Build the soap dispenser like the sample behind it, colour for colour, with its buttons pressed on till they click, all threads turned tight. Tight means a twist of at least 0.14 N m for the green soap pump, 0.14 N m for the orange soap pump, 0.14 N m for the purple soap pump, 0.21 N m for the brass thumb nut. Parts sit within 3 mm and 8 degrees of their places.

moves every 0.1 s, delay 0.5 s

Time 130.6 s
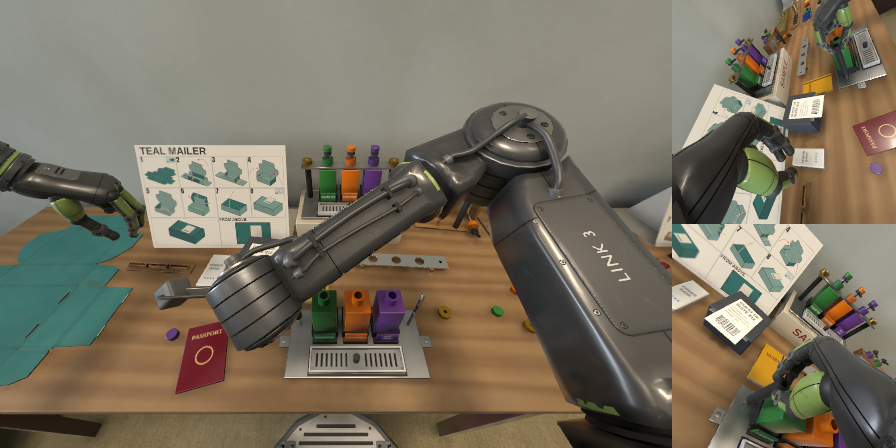C544 R480594304501600507501493600007t516536624i524558625m506559625r490543556l478542551e546530308 L401573323500600501411501453014t515468624i523439626m507439625r490460566l479461559e368552246 E500543

R501506499e499510502
R501501499500500501500e499503500
hold
hold
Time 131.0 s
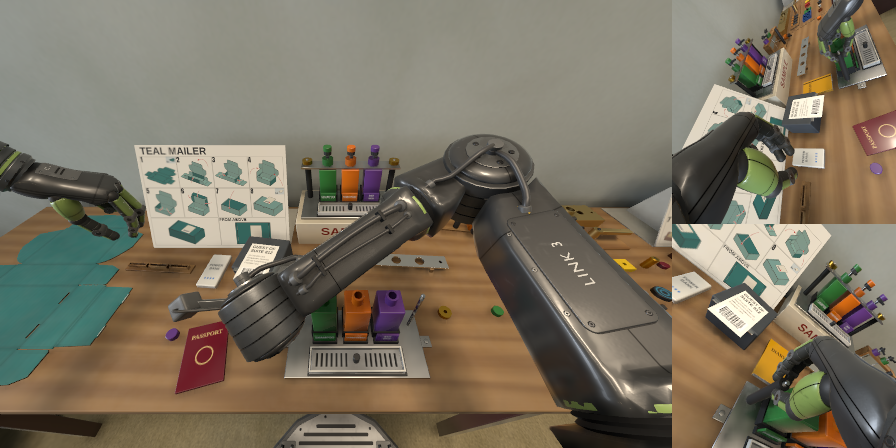C544 R480601304501600507501493600007t516536624i524558625m506559625r490543556l478542551e545539310 L401573323500600501412501453014t515468624i523439626m507439625r490460566l479461559e368552246 E500543

Rt501514495i498491497m500492496
Rt500505499i499497499m500497499
Rt500499500i500501500m500501500
Rt500497500i500503500m500503500
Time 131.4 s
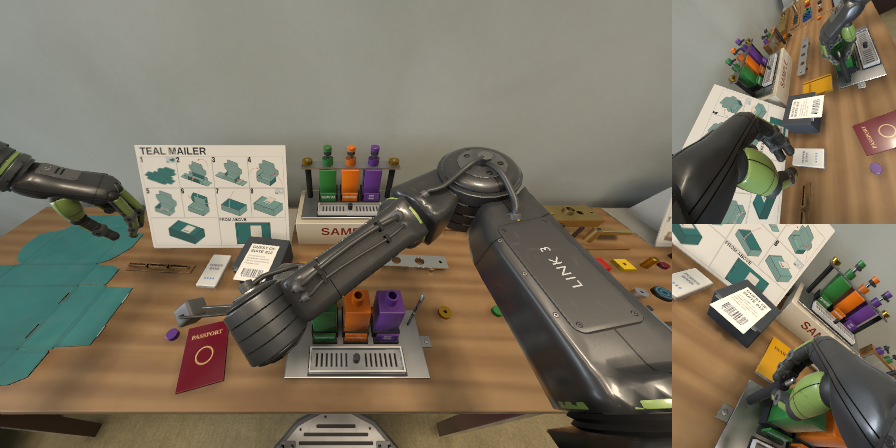C544 R480605304501600507501493600007t516536624i524558625m506559625r490543556l478542551e545543311 L401573323500600501412501453014t515468624i523439626m507439625r490460566l479461559e368552246 E500543

Rt500496500i500505500m500505500
Rt500492500i500509500m500509500r500498503l501498502
Rm500507500r500497504l501497503
Rt500496500m500503500r500500505l500499504
Rr500499503l500499503
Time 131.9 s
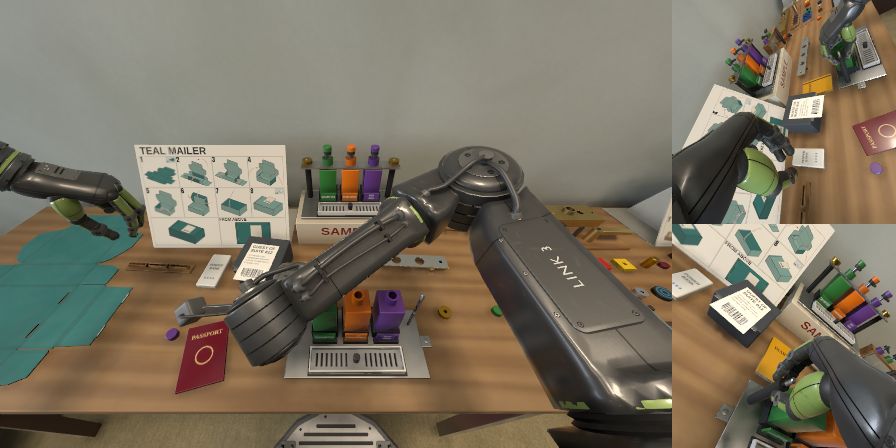C544 R480605304500600507501493600010t515534624i524558625m506560625r490543556l478542551e545542311 L401573323500600501412501453014t515468624i523439626m507439625r490460566l479461559e368552246 E500543

Rr500500502
Rr500500502l500500502
Rr500500502l501500502
Rr500500502
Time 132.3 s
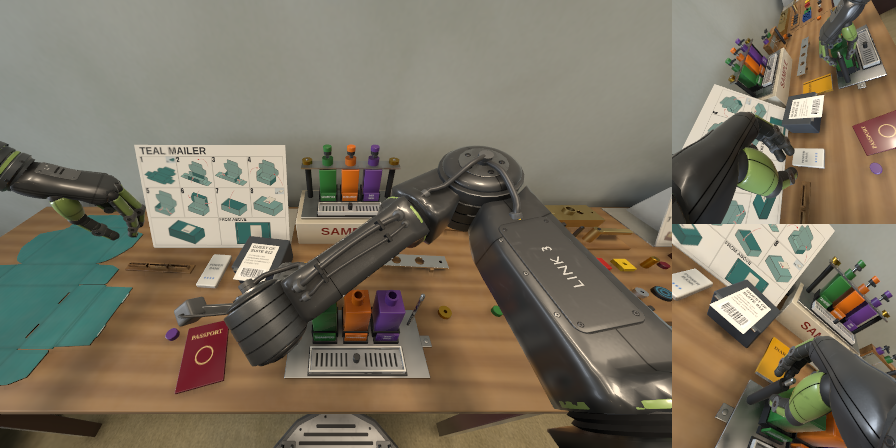C544 R480605304501600507501493600026t515527624i524567625m506568625r490541559l479540553e545542311 L401573323500600501412501453014t515468624i523439626m507439625r490460566l479461559e368552246 E500543

R501498499t500494500i500505500m500506500r500500502l500500502
R501490499r500500502l500500502
R502481500
R506474502500501500500r500499501
R513472507500504500500e513475496
R527477516500508500500e523462491
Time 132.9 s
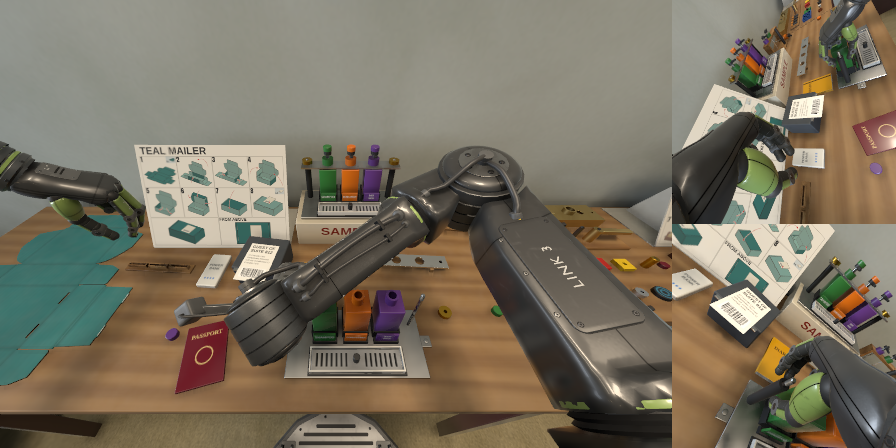C544 R480605304501600507501493600028t515525624i524568625m506568625r490541563l479539558e545542311 L401573323500600501412501453014t515468624i523439626m507439625r490460566l479461559e368552246 E500543

R539483525500512500500e536466491
R547491530500514500500e543486494
R550497532500515500500e544498495
R551499533500516500500
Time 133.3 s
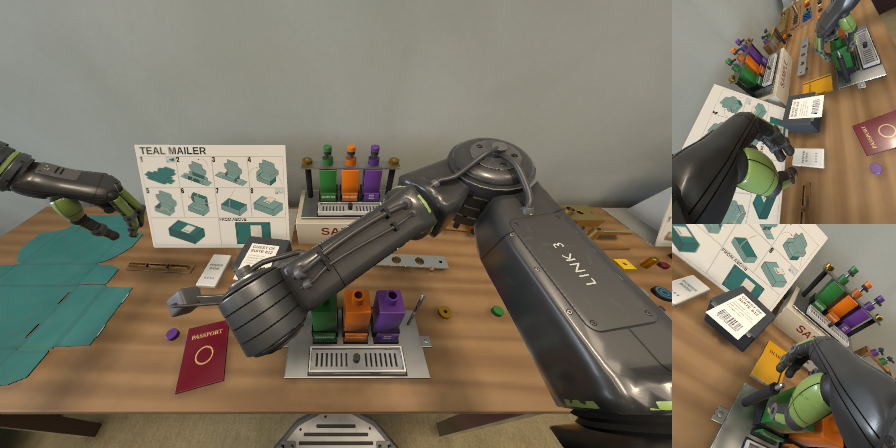C544 R481598305500600507501493600039t515520624i524573625m506574625r490541565l479539559e548539310 L401573323500600501412501453014t515468624i523439626m507439625r490460566l479461559e368552246 E500543

R551499534500516500500
R551499533500515500500
R551499532501515500500e535504488
R550499533501516500500e530503488
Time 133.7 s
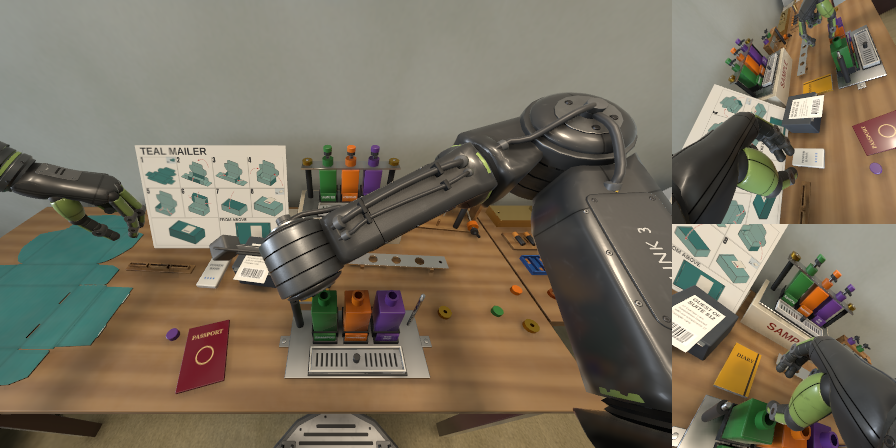C544 R496591315502600507518493598039t515520624i524573625m506574625r490540566l479539559e563527307 L401573323500600501412501453014t515468624i523439626m507439625r490460566l479461559e368552246 E500543

R550499533500516500500e526506489
R551499533500516500500e524506489
R551499533500516499500e520505490
R551499533500515499500e515505492
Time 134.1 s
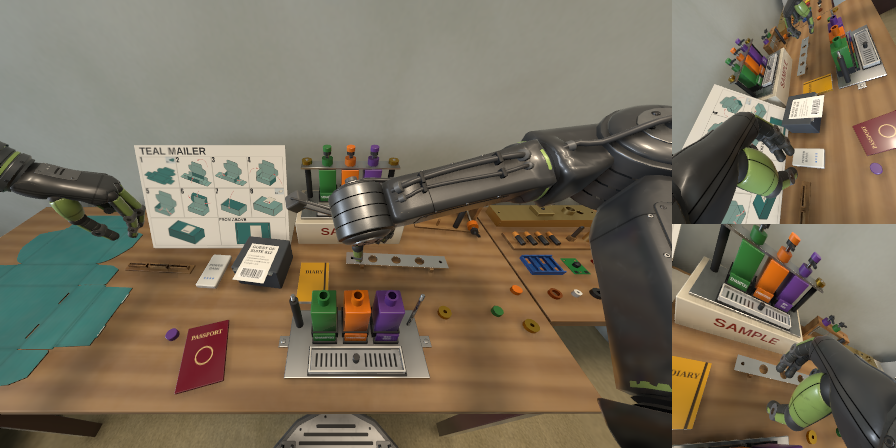C544 R515590328502600506538494592039t515520624i524573625m506574625r490540566l479539559e582530303 L401573323500600501412501453014t515468624i523439626m507439625r490460566l479461559e367552246 E500543

R550499533501515500500e512506494
R551499533501516500500e509506496
R551499533501516500500e504506499
R550499533501516500500e500507502
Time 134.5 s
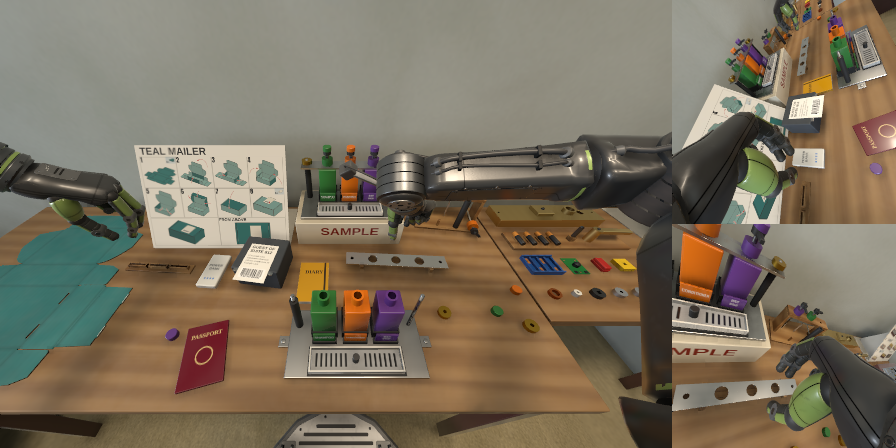C544 R540591345503600505561494579039t515520624i524573625m506574625r490540566l479539559e595532298 L401573323500600501412501453014t515468624i523439626m507439625r490460566l479461559e367552246 E500543

R550499533500516500500e495506505
R550499533500515500500e491507508
R549501533501515500500e486511512
R545506529501514500500e482514515
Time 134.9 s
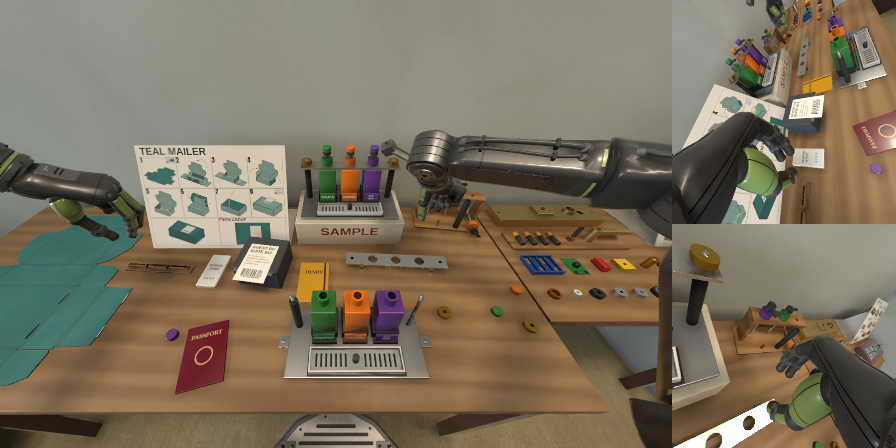C544 R560591358505600504576494565039t515520624i524573625m506574625r490540566l479539559e600534295 L401573323500600501412501453014t515468624i523439626m507439625r490460566l479461559e367552246 E500543

R537512525501511499500
R523516516501507499500
R510516507
R502509502501501500500
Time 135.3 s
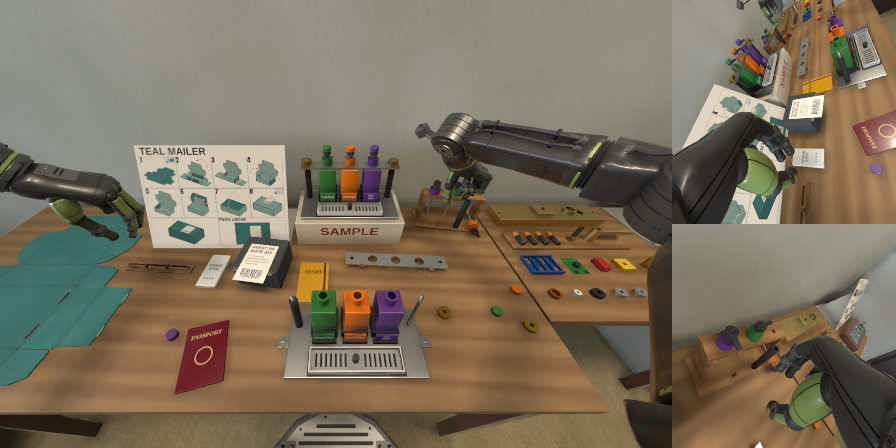C544 R585591374505600501591495542039t515520624i524573625m506574625r490540566l479539559e599537297 L400573323500600501412501453014t515468624i523439626m507439625r490460566l479461559e367552246 E500543

hold
hold
hold
hold
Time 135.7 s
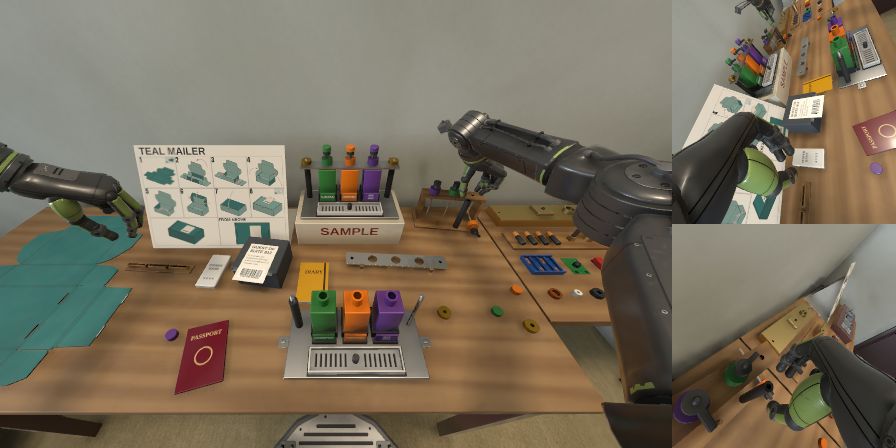C544 R601596385505600500597495525039t515520624i524573625m506574625r490540566l479539559e591543302 L400573323500600501412501453014t515468624i523439626m507439625r490460566l479461559e367552246 E500543

hold
R500500499
hold
hold
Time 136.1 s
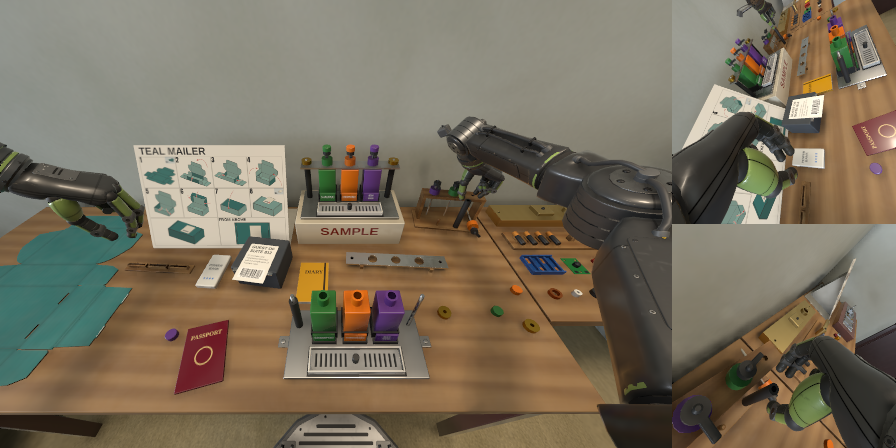C544 R602598385505600501597494524039t515520624i524573625m506574625r490540566l479539559e591545303 L400573323500600501412501453014t515468624i523439626m507439625r490460566l479461559e367552246 E500543

hold
R501506498t500505500i500496500m500496500
R502512497
R502514498i500496500m500496500
R502512499t500503500i500496500m500496500
R501508499t500503500i500496500m500496500
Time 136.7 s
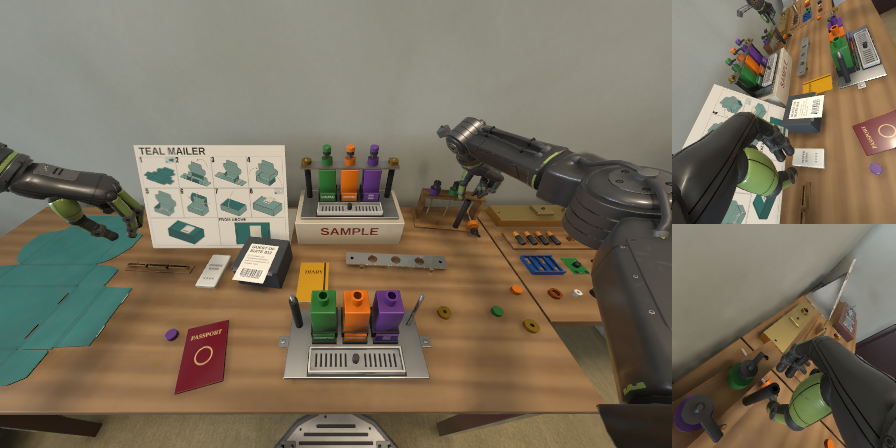C544 R602598386506600501597494525039t515520624i524573625m506574625r490540566l479539559e590545303 L400573323500600501412501453014t515468624i523439626m507439625r490460566l479461559e367552246 E500543

Rt500503500i500496500m500496500
Rt500503500i500496500m500496500
Rt500503500i500496500m500496500
Rt500504500i500496500m500496500
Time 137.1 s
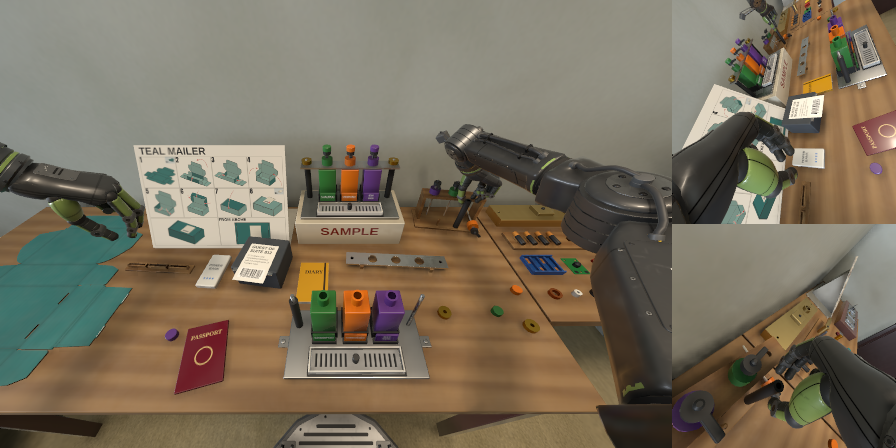C544 R602603385506600501597494525031t515524624i524569625m506570625r490540566l479539559e591547303 L400573323500600501412501453014t515468624i523439626m507439625r490460566l479461559e367552246 E500543

Rt500504500i500496500m500496500
Rt500504500i500496500m500496500
Rt500504500i500496500m500496500
Rt500504500i499495500m500496500
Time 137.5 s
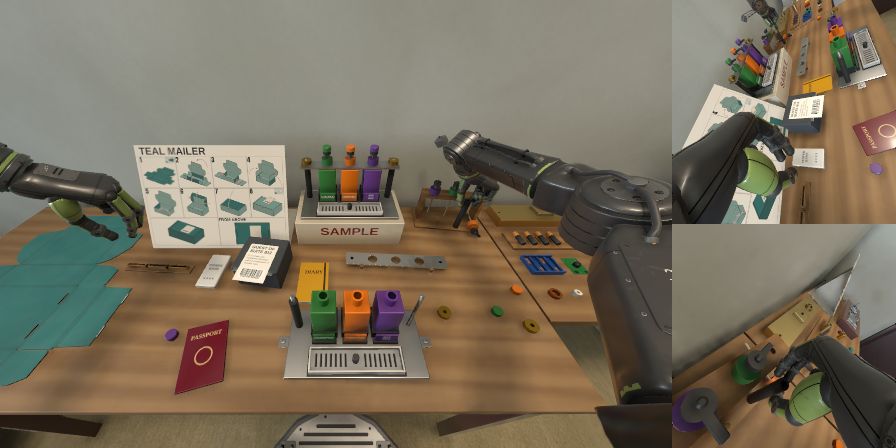C544 R602605385506600501597494525022t515527624i524564625m506565625r490540566l479539559e591548303 L400573323500600501412501453014t515468624i523439626m507439625r490460566l479461559e367552246 E500543

Rt499500500i499500500m500501500
Rt500508497i499497498m500497498r500500499l500500499
Rt502517494i498493497m500493496r500500497l501500497
R501498499t503522491i498489496m499490495
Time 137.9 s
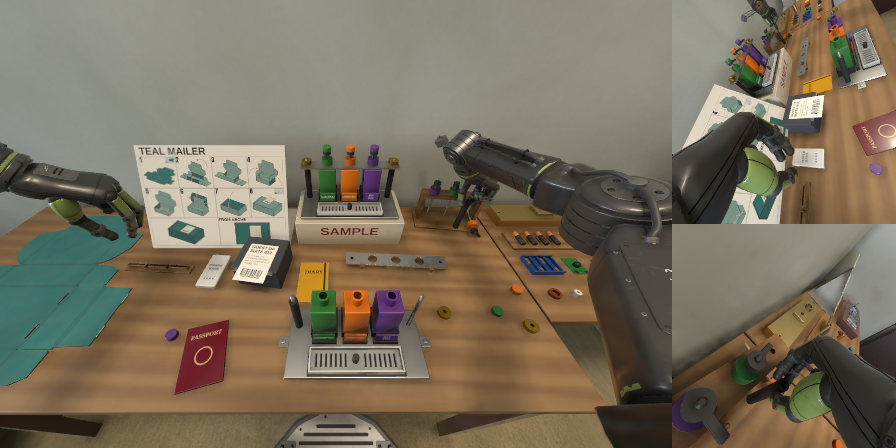C544 R602605385506600501597494525013t515532624i524559625m506560625r490540566l479539559e591548303 L400573323500600501412501453014t515468624i523439626m507439625r490460566l479461559e367552246 E500543

R501490499t503520492r500500497l501501497
R501481499i498489496r500500497l501501497
R501474498t502519493m500490496r500500497
R500472497500499500500r500500497l500500498
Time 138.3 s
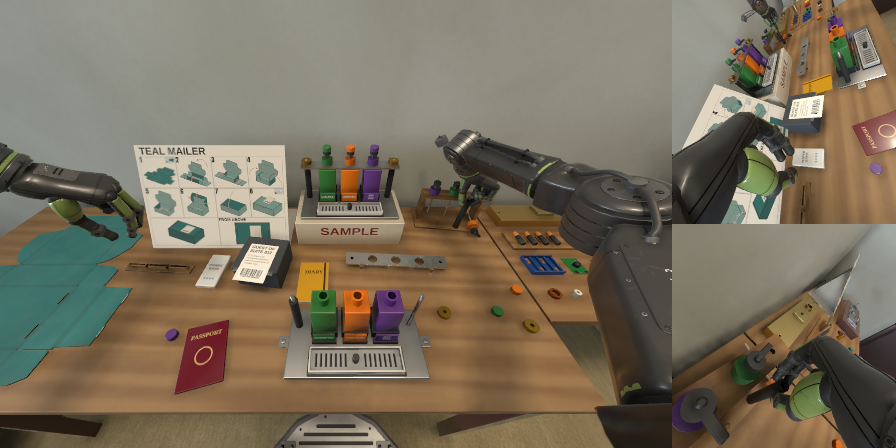C544 R602605385506600501597494525011t515533624i524558625m506559625r490540566l479539559e591548303 L400573323500600501412501453014t515468624i523439626m507439625r490460566l479461559e367552246 E500543

R500476492500493500500
R501483486499486500500r500501497l500500498e526485481
R502489479499478500500
R501493474499473500500
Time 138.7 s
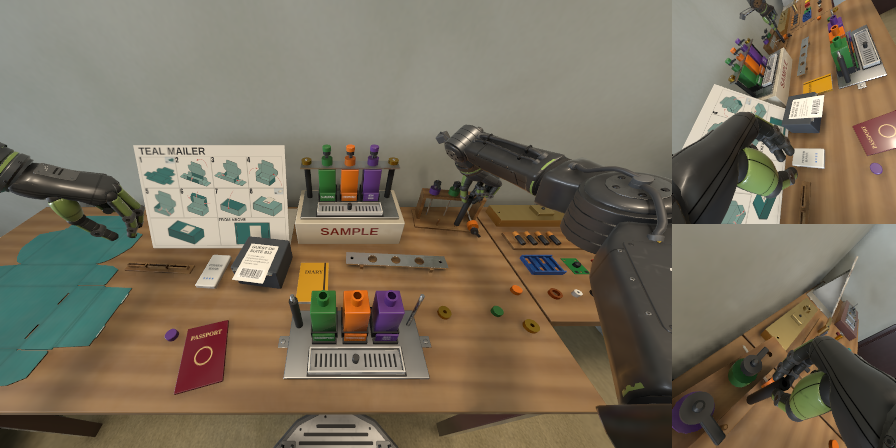C544 R602601385506600501597494524007t515536623i524558625m505558624r490540562l479540555e591547303 L400573323500600501412501453014t515468624i523439626m507439625r490460566l479461559e367552246 E500543

R501497472499472501500r499501499l500501499
R500500476499475501500
R500505483500483501500
R500508491500491501500r500502499l500501499
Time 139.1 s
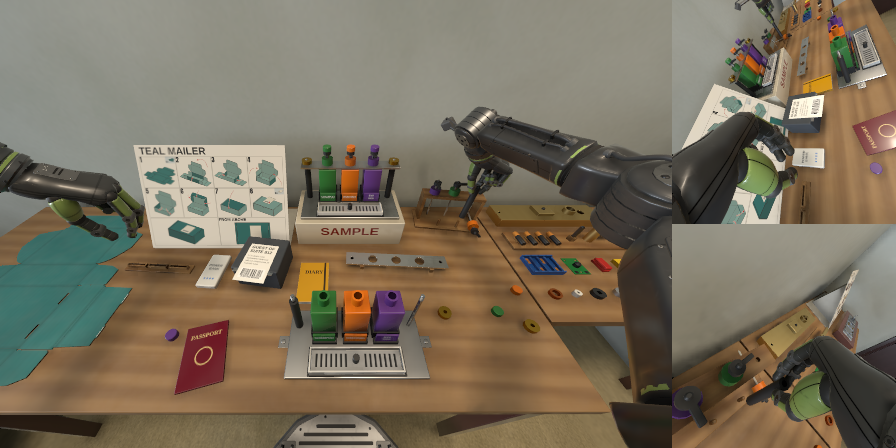C544 R602591382506600501594494535007t515535623i524558625m506557625r490540558l479540553e598541298 L400573323500600501412501453014t515468624i523439626m507439625r490460566l479461559e367552245 E500543

R500507496499496500500
hold
hold
hold
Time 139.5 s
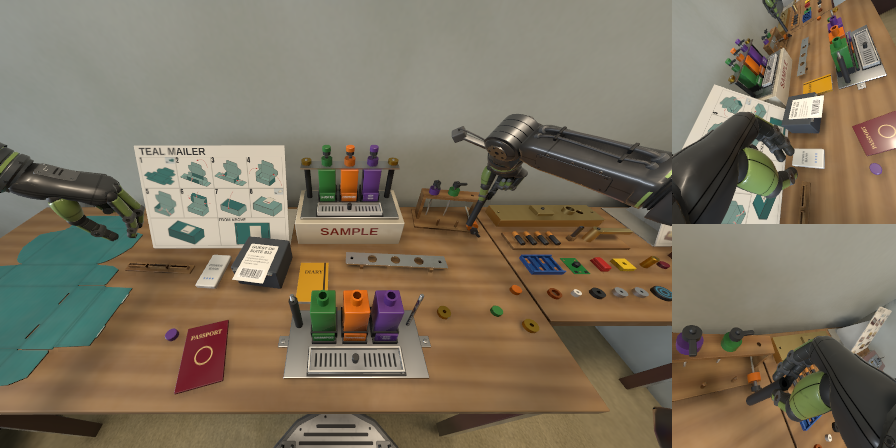C544 R602590372505600502573495569007t515535623i524558625m506557625r490541557l479541551e614540284 L400573323500600501412501453014t515468624i523439626m507439625r490460566l479461559e367552246 E500543

hold
hold
B494504500
B483512500
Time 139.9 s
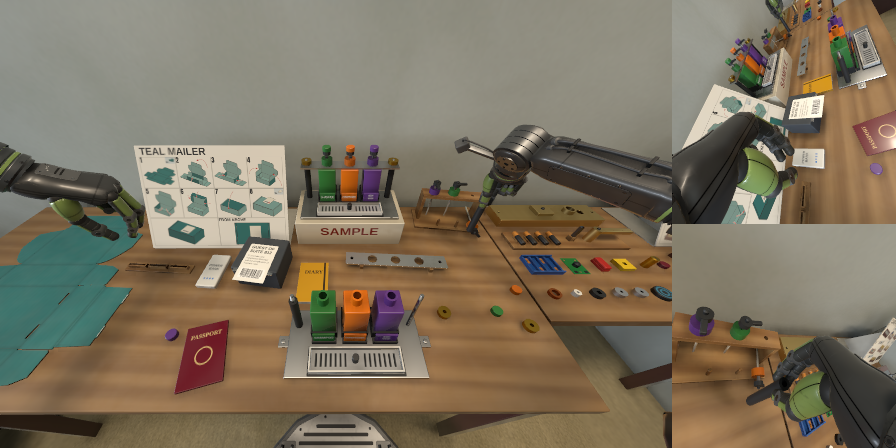C544 R602593369505600502566495575007t515535623i524558625m506557625r490543556l478542551e617542280 L400573323500600501412501453014t515468624i523439626m507439625r490460566l479461559e367552246 E500543

R499496496501500500500 B472520501
R496493494 B462526501
Rt501518493i498488495 B455531502
B452533502
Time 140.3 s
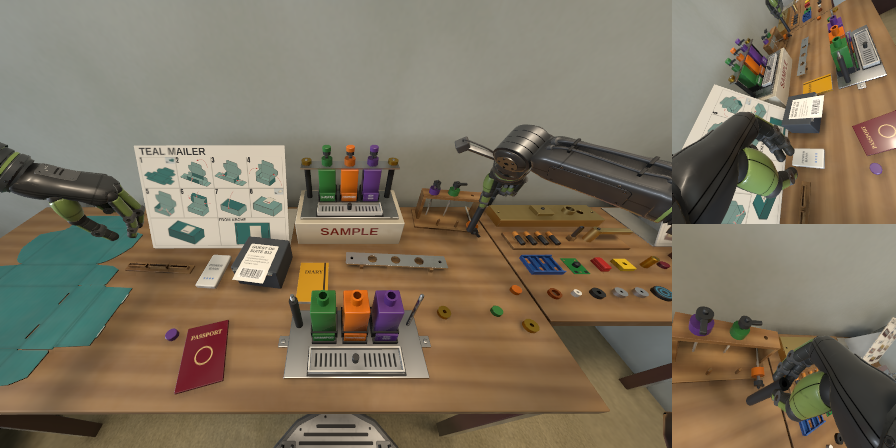C544 R602593369505600502566495575007t515535623i524558625m506557625r490543556l478542551e617542280 L400573323500600501412501453014t515468624i523439626m507439625r490460566l479461559e367552246 E500543

B452533501
B454532501
B460528501
B468522501
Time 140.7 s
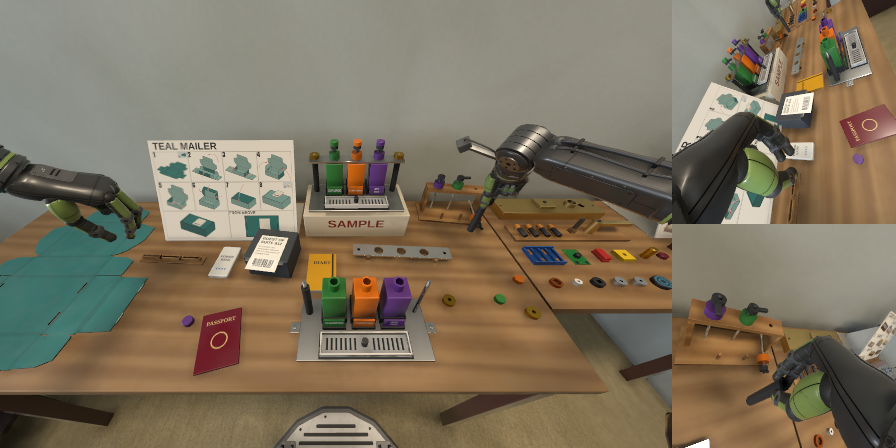C544 R601593368504600502566496575007t515535623i524558625m506557625r490543556l478542551e615541275 L400573322500600501412500453014t515468624i523439626m507439625r490460566l479461559e364552241 E500543

B478515501
B489508501
hold
hold
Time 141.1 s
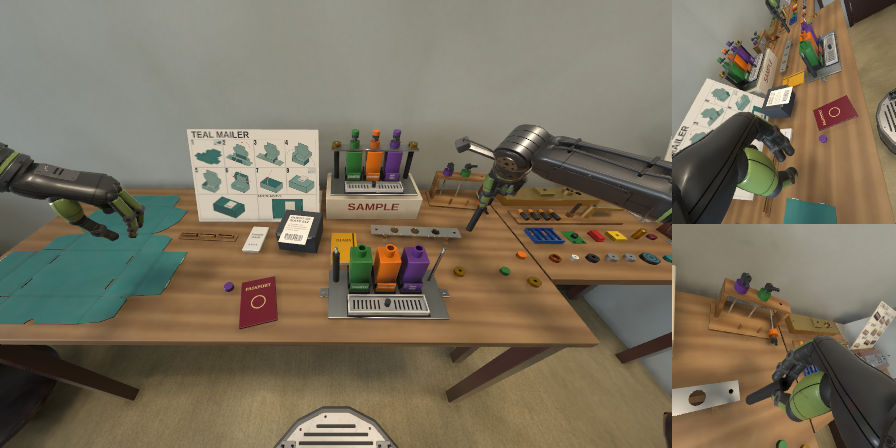C543 R602592370505600503566495575007t515535623i525557625m506557625r490543556l478542551e617542281 L401573323500600501411501453014t515468624i523439626m507439625r490460566l479461559e367552247 E500543

hold
hold
hold
hold
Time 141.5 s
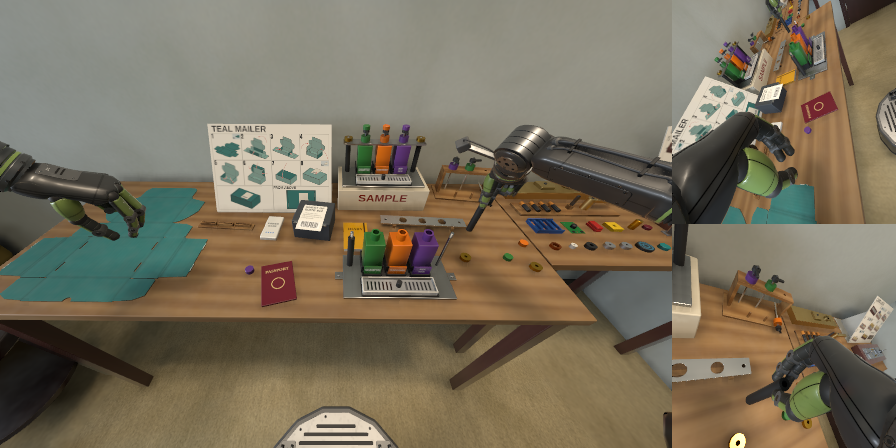C543 R602592370505600503566495575007t515535623i525557625m506557625r490543556l478542551e618542282 L401573323500600502412501453014t515468624i523439626m507439625r490460566l479461559e368552248 E500543

hold
hold
hold
R498491497500499500500
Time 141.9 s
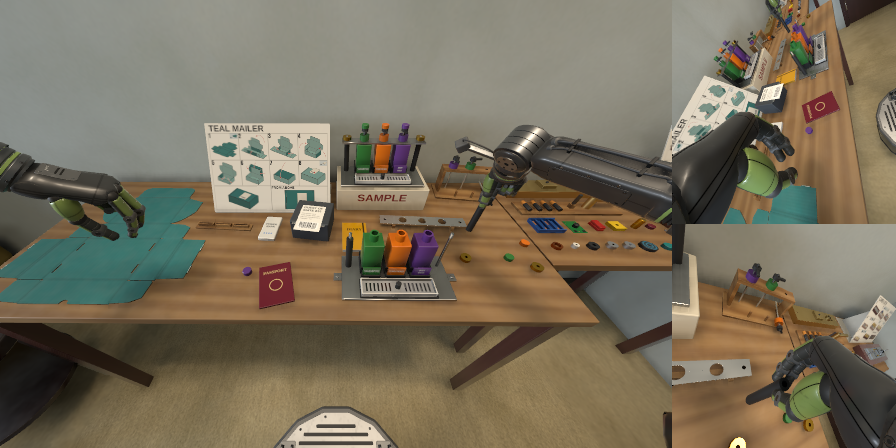C544 R601593369504600502566495575007t515535623i525557625m506557625r490543556l478542551e617542280 L400573323500600501412500453014t515468624i523439626m507439625r490460566l479461559e367552245 E500543

R494481493500498500500
R485471486501495500500
R476466478500492500500
R469464472500490500500
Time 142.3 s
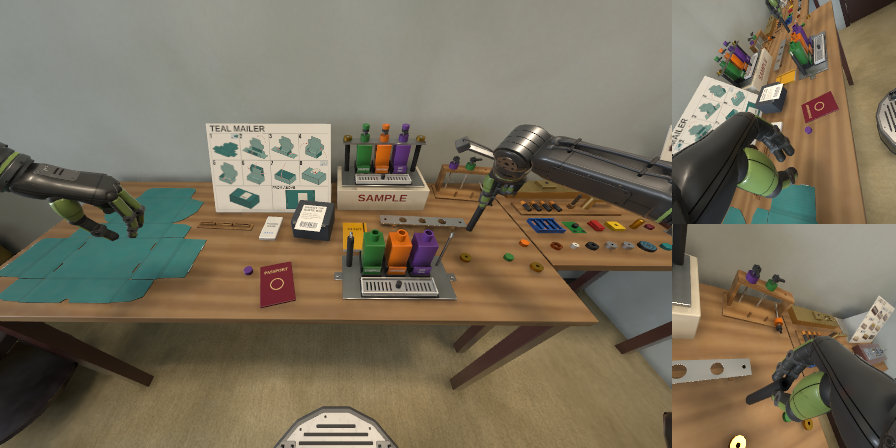C544 R602593370505600502566495575007t515535623i525557625m506557625r490543556l478542551e617542280 L400573323500600501412501453014t515468624i523439626m507439625r490460566l479461559e367552246 E500543

R465466469500489501500
R463469468500488501500e502485490
R464473468500488500500e501486492
R471484473500490500500t503519494m500490495
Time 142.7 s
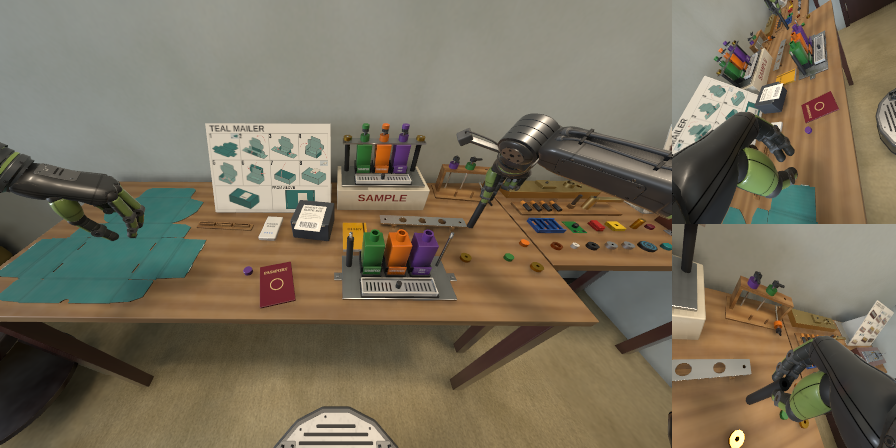C544 R598586367504600503563495577007t515535623i525557625m506557625r490543556l478542551e618540278 L400573323500600501412501453014t515468624i523439626m507439625r490460566l479461559e367552246 E500543

R479496480500493500500
R488506489499496501500
R496511496
R500508499
